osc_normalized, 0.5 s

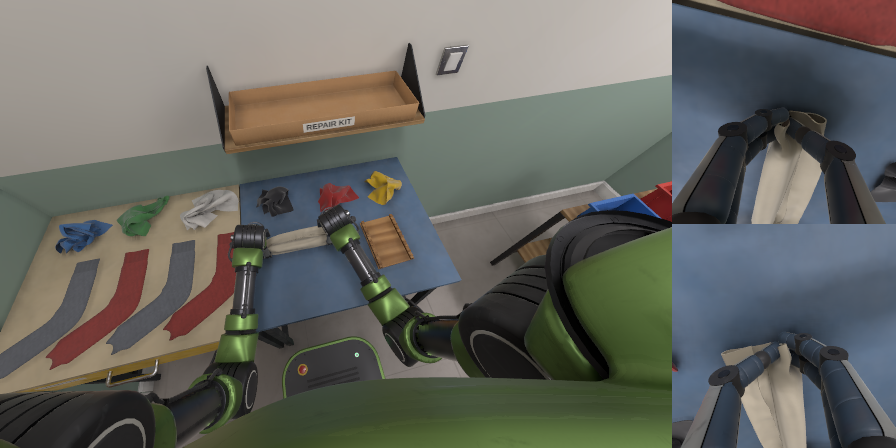R 526 -100 798, -1 0 -100, -100 3 1, 0, tips 0 -9 145, 12 2 146, -12 6 147. L 527 147 799, -1 0 -100, 99 11 -1, 0, tips 0 7 145, 12 -3 146, -12 -8 147. Base. Camera 99 -16 1604, 51 -12 -85, -23 -97 0

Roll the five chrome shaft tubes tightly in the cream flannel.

[-0.002, 0.006, 0.056, 0.000, 0.000, 0.000, 1.00, 0.000, 0.000, 0.000, 0.000, 0.000, 0.000, 0.000, 0.000, 0.000, 0.004, -0.002, 0.055, 0.000, 0.000, 0.000, 1.00, 0.000, 0.000, 0.000, 0.000, 0.000, 0.000, 0.000, 0.000, 0.000, 0.000, 0.000, 0.000]
